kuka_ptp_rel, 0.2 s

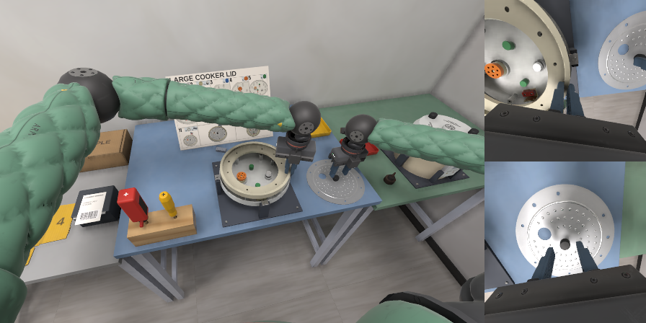R joints 45 76 -65 119 71 -78 40, 592 -460 47, 0 0 -100, 5 -100 0, 42. L joints 85 4 -101 102 -98 81 -100, 577 -253 124, 0 1 -100, -34 -94 -1, 7. Torso joints 781. Base. Head -10 48. Camera 141 -21 688, 66 -11 -74, -17 -99 0

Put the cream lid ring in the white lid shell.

L: PTP_REL {A1 -0.25, A2 -0.05, A3 -0.23, A4 -0.15, A5 -0.28, A6 -0.20, A7 -0.04}
L: GRIP(0.0)
